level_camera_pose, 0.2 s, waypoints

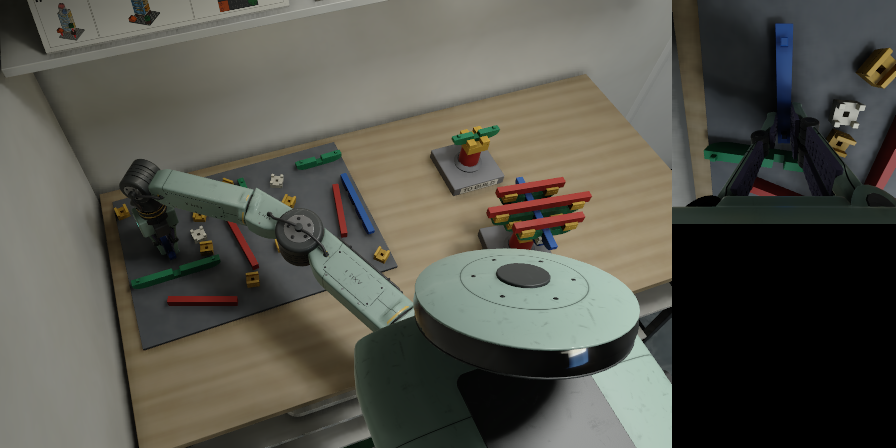R -394 1209 795, 0 100 0, 85 0 52, 15. Base. Camera 1250, 1 81 58, 100 -1 0
R402802449500600500585500552015 B500500500

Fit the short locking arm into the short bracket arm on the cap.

R403800449500600500585500552000
